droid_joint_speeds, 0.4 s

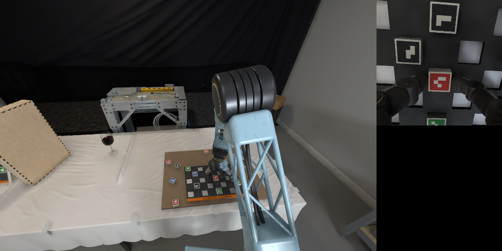R joints -26 32 -21 125 22 27 68, 575 70 789, 0 -1 -100, 18 -98 1, 34, tips 0 -29 175, 30 104 173, 0 29 178, -30 98 175. Torso joints 416. Base. Head 5 35. Camera 28 210 1584, 81 6 -58, 8 -100 0

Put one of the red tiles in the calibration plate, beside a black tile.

[-0.03, -0.04, -0.03, 0.00, -0.03, 0.04, 0.02, 0.71, 0.000, -0.012, 0.001, 0.000, 0.021, -0.015, 0.000, 0.004, 0.003, 0.000, 0.030, -0.017, 0.000, 0.000, 0.000, 0.000, 0.00, 0.00]
